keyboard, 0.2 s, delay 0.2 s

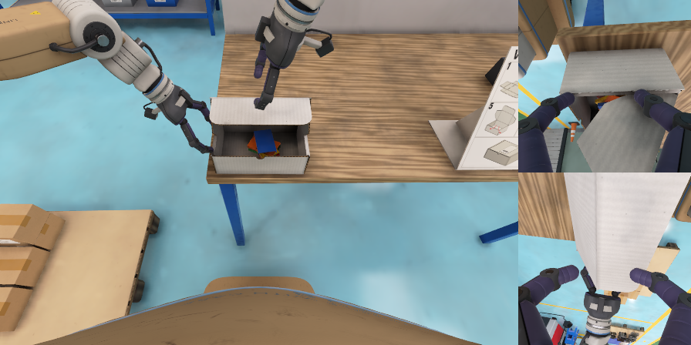R -4 299 387, -34 93 13, 0 14 -99, 56, tips 0 -37 136, 0 36 135. L -121 442 393, 51 86 -1, 1 0 100, 70, tips 0 43 144, 0 -44 145. Base. Head 0 57. Camera 538, 0 84 54, 100 0 0

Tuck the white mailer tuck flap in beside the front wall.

R> x1 L> x1
